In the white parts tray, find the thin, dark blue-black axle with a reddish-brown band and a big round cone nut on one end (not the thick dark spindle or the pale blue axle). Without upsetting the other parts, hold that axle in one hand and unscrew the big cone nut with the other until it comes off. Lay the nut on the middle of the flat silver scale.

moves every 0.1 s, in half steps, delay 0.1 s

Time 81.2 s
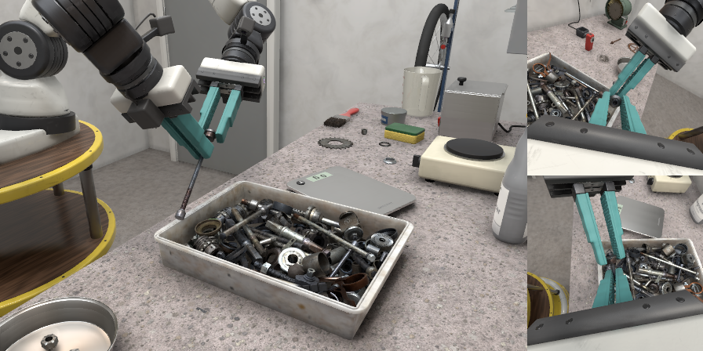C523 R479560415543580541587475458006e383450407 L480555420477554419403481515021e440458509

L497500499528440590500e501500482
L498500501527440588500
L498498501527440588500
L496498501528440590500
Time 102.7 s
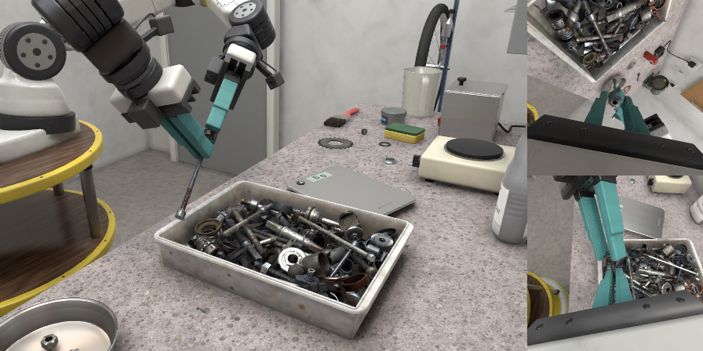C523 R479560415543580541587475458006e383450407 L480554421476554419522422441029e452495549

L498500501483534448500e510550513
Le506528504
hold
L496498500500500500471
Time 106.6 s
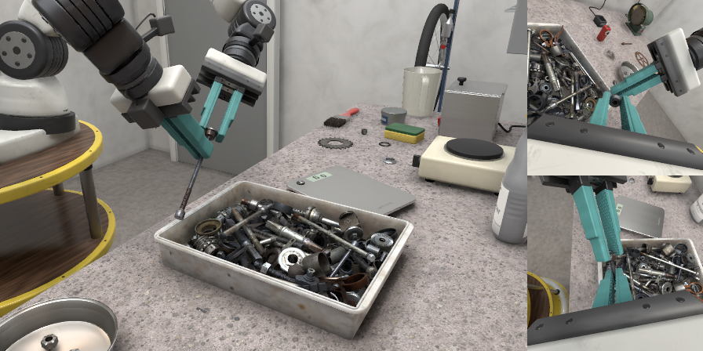C523 R479560415543580541587475458006e383450407 L480554421476554419419443485021e439457506

L497498499527440588500
L498498501527440588500
L496498501528440590500
L497498499526444585510
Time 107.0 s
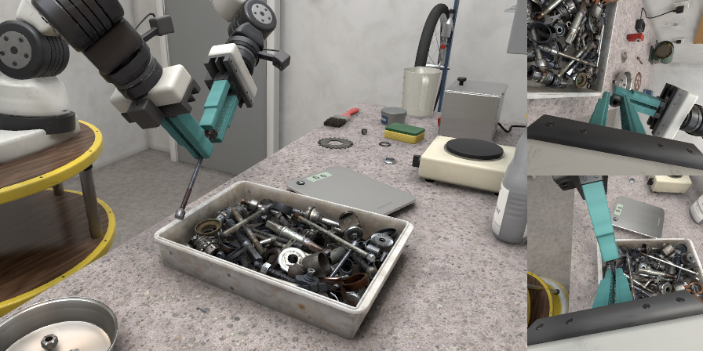C523 R479560415543580541587475458006e383450407 L480554421476554419486416447021e438456503

L497498499515466552508
L497498499505488517500
hold
hold
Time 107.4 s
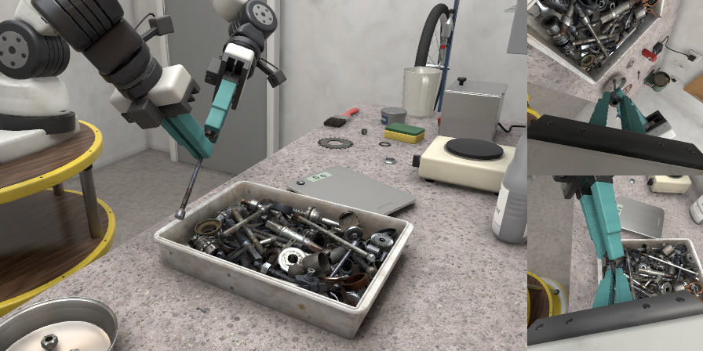C523 R479559415543580541587475458006e383450407 L480554421476554419525423441028e438456501

L496500501
hold
hold
hold
L497498499489526463500
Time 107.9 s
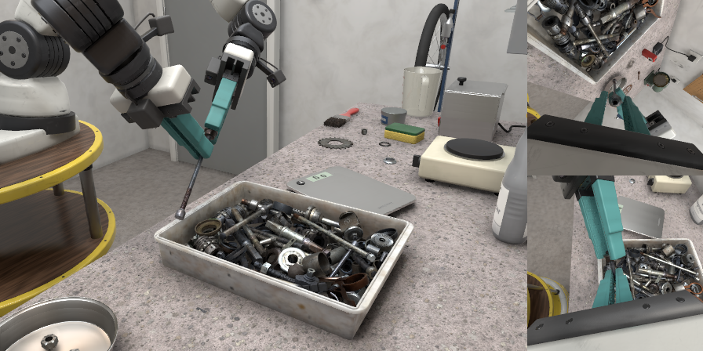C523 R479560415543580541587475458006e383450407 L480554421476554419524423441029e438456501

L497498499478550425500
L498498501473558412500
L498498501473560412500
L498500501472560410500
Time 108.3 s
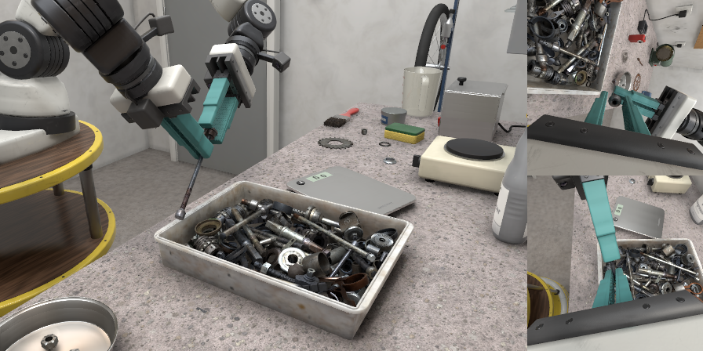C523 R479560415543580541587475458006e383450407 L480554421476554420453421460029e439456504

L497498499472560410500
L496498500472560410500e510512526
L498498501472560410500e513514527
L498498501473560412500e512514523
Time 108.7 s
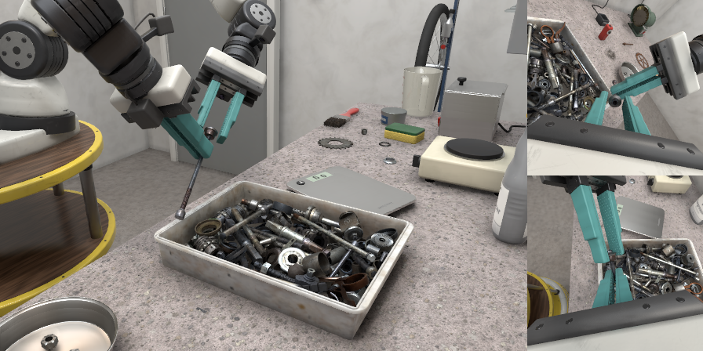C523 R479560415543580541587475458006e383450407 L480554421477554419405468506029e440458510

L497498499473560412500e511514522
L496498500472560410500e512514523
L498498501472560410500e510516526
L498498501473560412500e513518527
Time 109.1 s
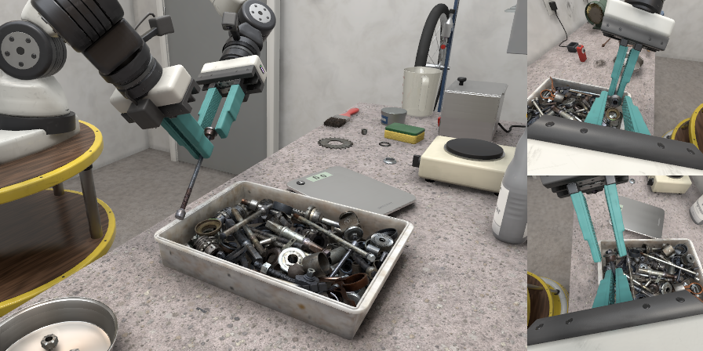C523 R479560415543580542587475458006e383450407 L480554421476554419420537548029e441460515

L498500501475560411500
L496500500472560410500
L496498500472560410500
L498498501472560410500
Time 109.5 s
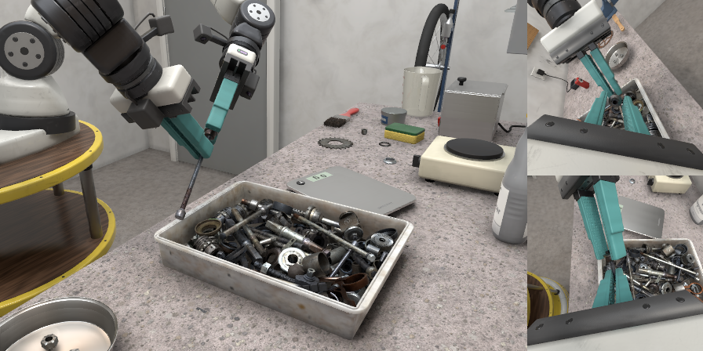C523 R479560415543580541587475458006e383450407 L480554421477554419488581558029e443464522

L497498499475560411500
L497498499475560411500
L497498499472560410500
L496498501472562410500e519542542
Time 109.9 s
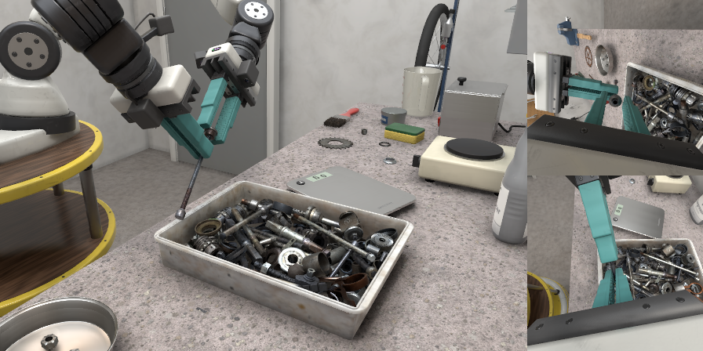C523 R479560415543580541587475458006e383450407 L480554421477554419555576535029e444467527

L496498501473560412500
L498498501473560412500
L497500499473560412500
L497498499473560412500
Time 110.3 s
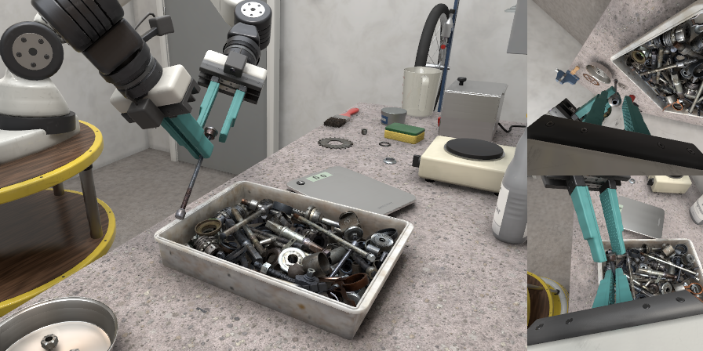C523 R479560415543580541587475458006e383450407 L480554421476554419597515481029e448478539

L497498499473560412500
L497498499472560410500
L497498499472558410500
L496498501473558412500
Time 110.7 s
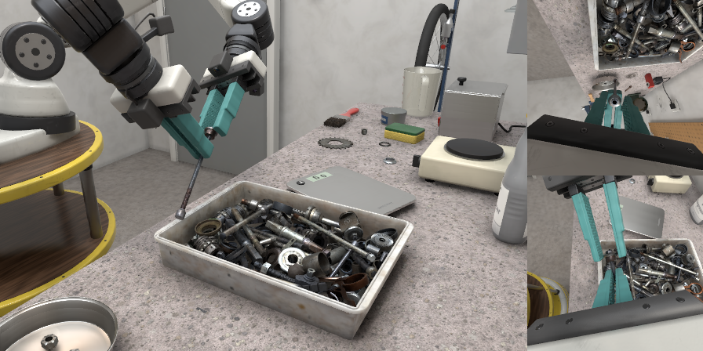C523 R479560415543580541587475458006e383450407 L480554421476554419566448446029e451489546

L496500500473560412500
L497500499473560412500
L497498499475556417500
L496498500483534448500
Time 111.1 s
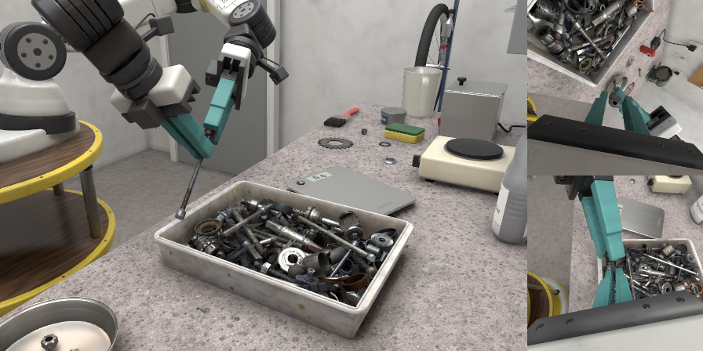C523 R479560415543580541587475458006e383450407 L480554421476554420494416445029e453503552

hold
L497498499499502498500
L497498499500500500471
hold
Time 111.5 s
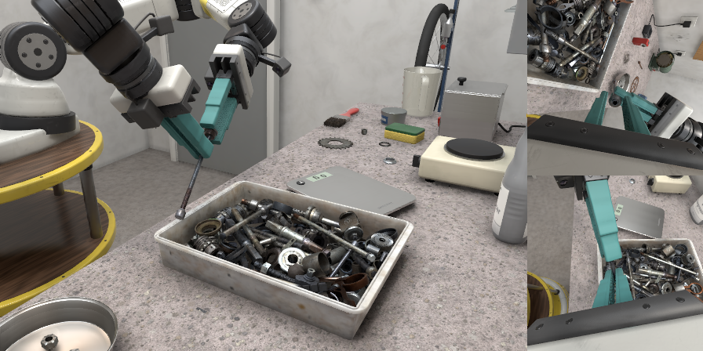C523 R479560415543580541587475458006e383450407 L480554421476554419484416448029e454505552

hold
hold
hold
hold
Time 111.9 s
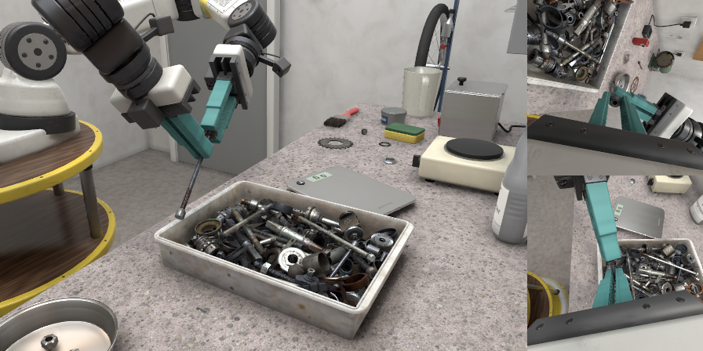C523 R479560415543580541587475458006e383450407 L480554421476554419485416448021e454505552

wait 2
L496498500513476538500
L496498500524450575500
L497498499527440588500
L497498499527440588500
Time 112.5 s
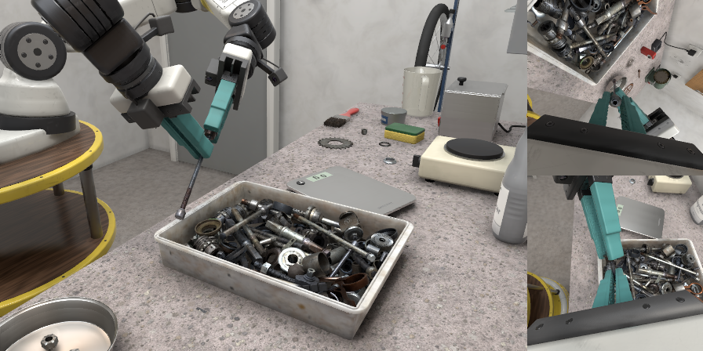C523 R479560415543580542587475458006e383450407 L480554421476554419528424441021e453499551

L498498501529442588500
L496498501529442588500
L496498500529440588500
L496498500527440588500
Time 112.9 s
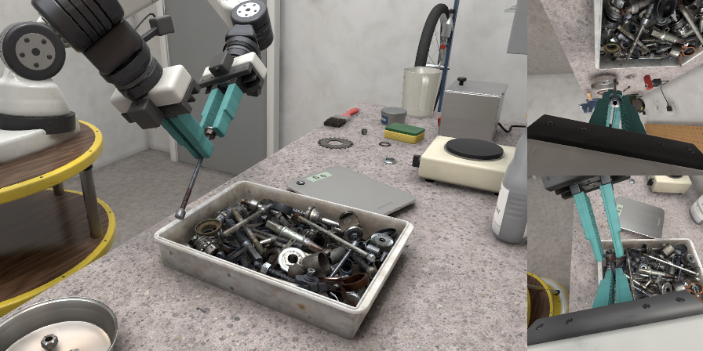C523 R479560415543580542587475458006e383450407 L480554421477554419592484463021e449484543

L497498499528442590500
L498498501528442590500
L497498499527442588500
L496498500527442588500
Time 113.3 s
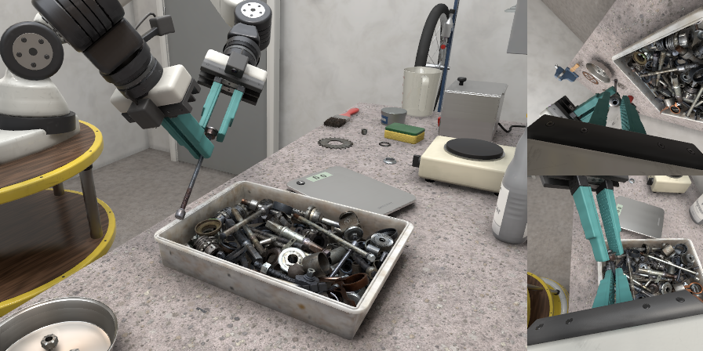C523 R479560415543580541587475458006e383450407 L480554421476554419585551509021e447474535

L496498500527442588500
L497498499527440588500
L497498499527440588500
L498498501527440588500
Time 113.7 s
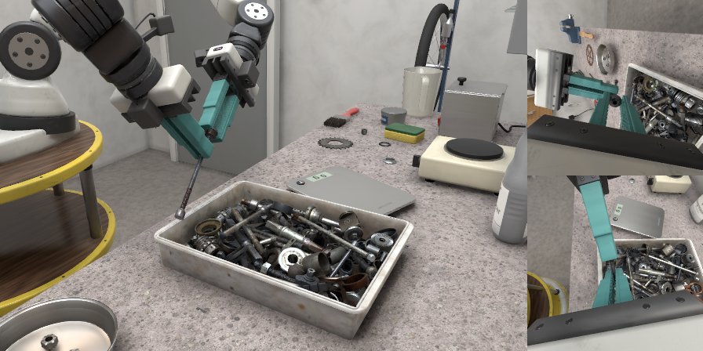C523 R479560415543580541587475458006e383450407 L480554421477554419533583546021e445468529

L498498501528440590500
L497498499528440590500
L497498499527442588500
L498500501527442588500
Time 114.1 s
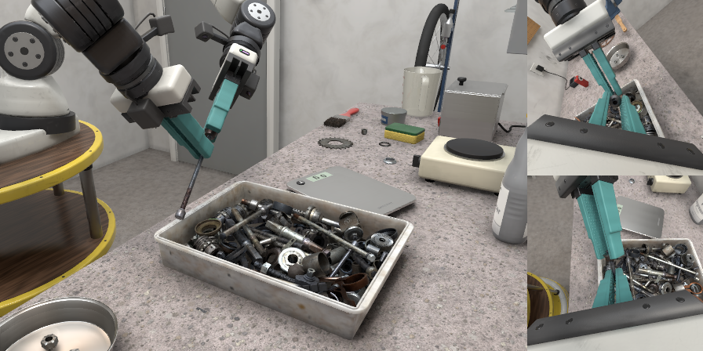C523 R479560415543580541587475458006e383450407 L480554421476554419445561557021e442462518

L498500501529440588500
L498498501529440588500
L496498501527440588500
L496498501528440590500
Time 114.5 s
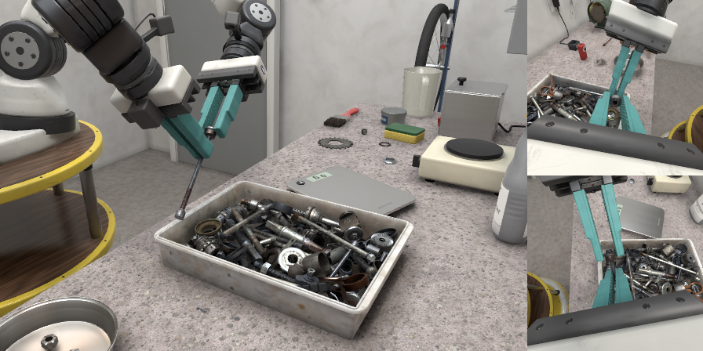C523 R479560415543580541587475458006e383450407 L480554421477554419404499527021e440459512

L498500501528440590500
L497498499528442590500e501498480
L498498501527440588500
L496498501527440588500
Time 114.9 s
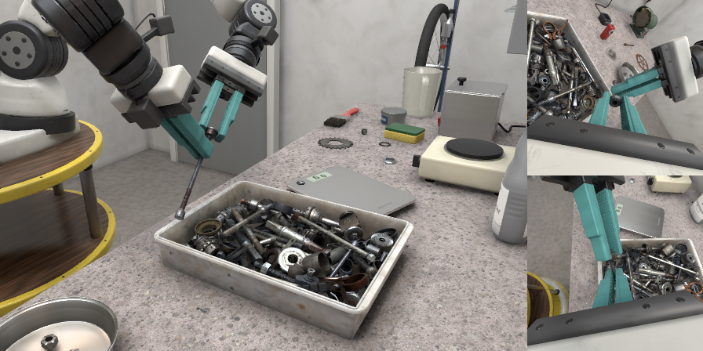C523 R479560415543580541587475458006e383450407 L481554421476554419420442485021e439457508

L496498501528440590500
L497498499528442590500
L497498499527440588500
L498498501525444583510
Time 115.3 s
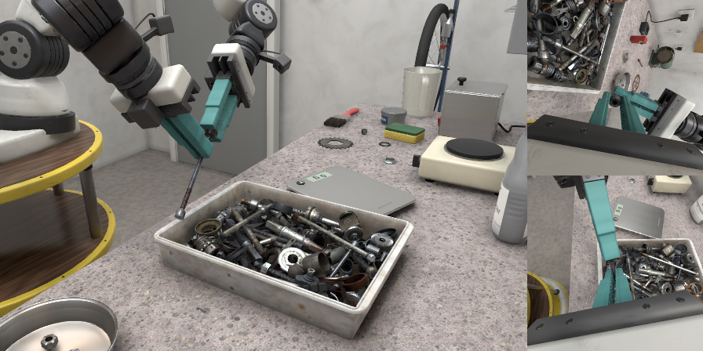C523 R479560415543580541587475458006e383450407 L480554421476554419496417445021e438456502

L496498501517466552508
L498500501506488519500
hold
hold
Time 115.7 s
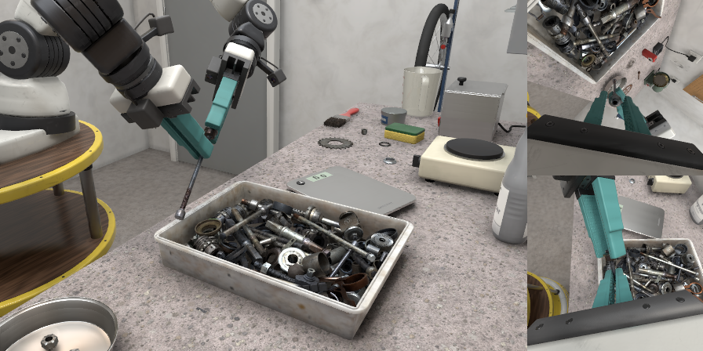C523 R479560415543580541587475458006e383450407 L481554422476554419525423441029e438456501

L496498500
hold
L497498499
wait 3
L498498501489524461500
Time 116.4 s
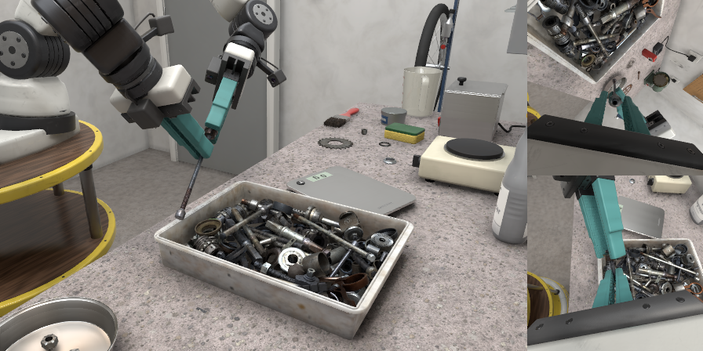C523 R479560415543580541587475458006e383450407 L480554421476554419525423441029e438456501

L498498501478550425500
L496498501473560412500
L496498500473560412500
L498498501472560410500e510510524
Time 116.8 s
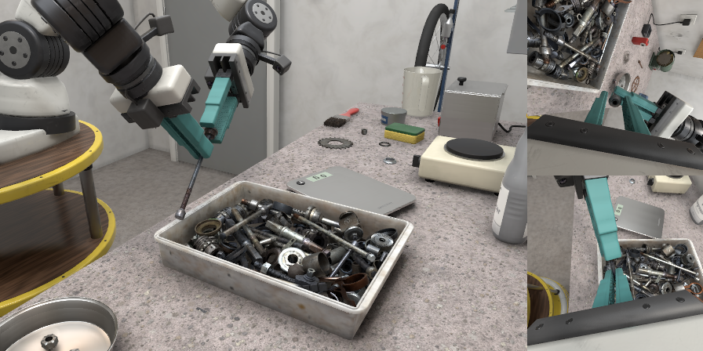C523 R479560415543580541587475458006e383450407 L480554422476554419462418456029e438456504

L498498501472560410500e510512526
L498500501472560410500e512512523
L497498499472560410500e511512522
L497498499473560412500
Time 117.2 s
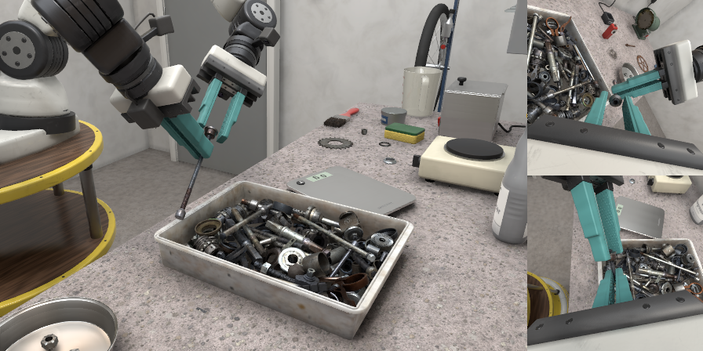C523 R479560415543580541587475458006e383450407 L480554421476554419408460500029e440458510

L498498501473560412500
L496498500472560410500
L496498500472560410500
L498498501473560412500
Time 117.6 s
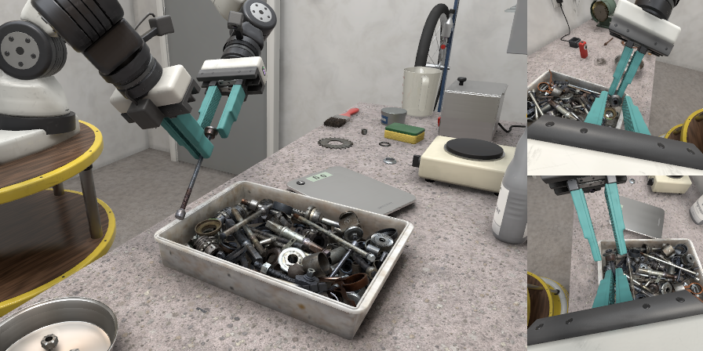C523 R479560415543580541587475458006e383450407 L480554421477554419415529544029e441460515

L498500501473560412500
L497500499472560410500e513522533
L497498499472560410500e514524535
L498498501472560410500e513526533
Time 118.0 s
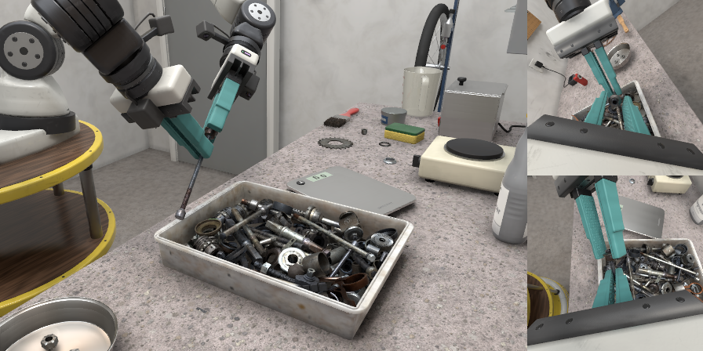C523 R479560415543580541587475458006e383450407 L480554421476554419478578559029e443464522

L496498501475560411500e513528533
L496498500475560411500e514530535
L497498499472560410500e516534534
L497498499472560410500e517536536
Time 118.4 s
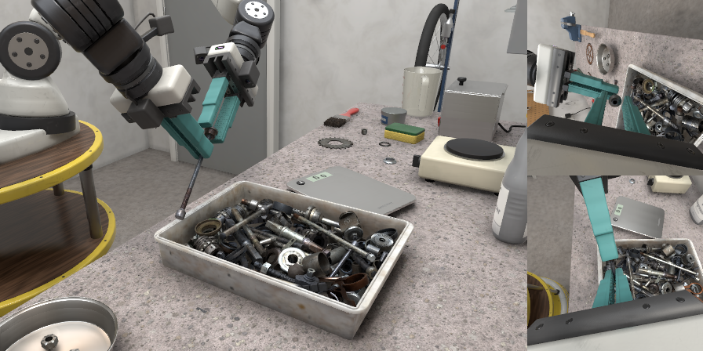C523 R479560415543580541587475458006e383450407 L480554421476554420555576535029e445470531

L498498501473560412500
L496498501473560412500
L498500501473560412500
L496498500473560412500
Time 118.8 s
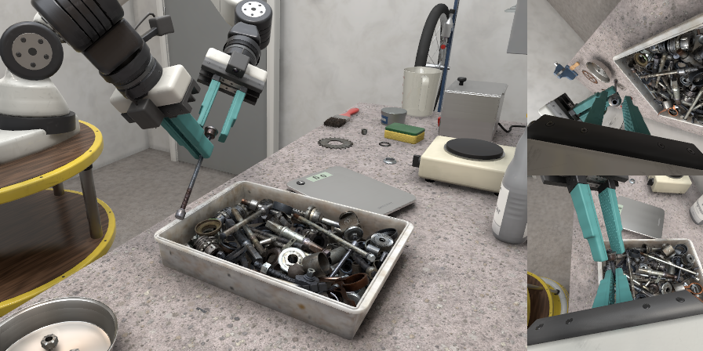C523 R479560415543580541587475458006e383450407 L481554422476554419595532494029e447476537

L497498499472560410500
L497498499472560410500
L497498499473560412500
L496498500473558412500
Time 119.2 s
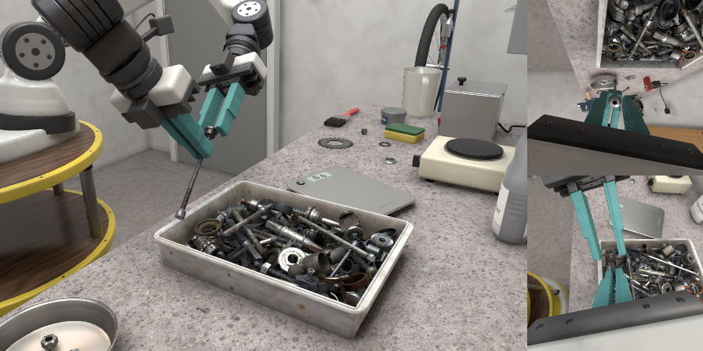C523 R479560415543580541587475458006e383450407 L480554422476554419579463452029e450487545

L497500499473558412500
L497498499473560412500
L497498499475556417500
L496498500483534448500
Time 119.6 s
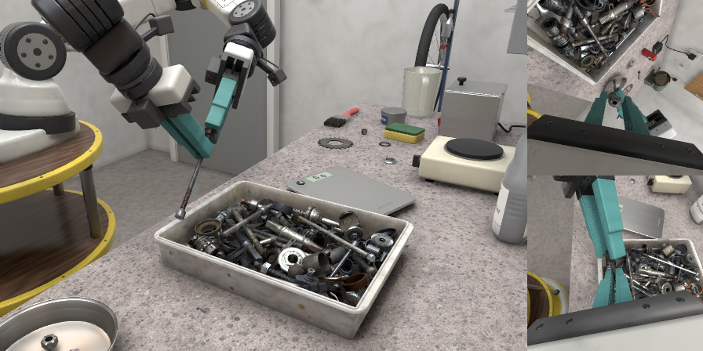C523 R479560415543580541587475458006e383450407 L481554422476554419503417444029e453503552

L496498500494512481500
hold
L497498499501500502471
hold
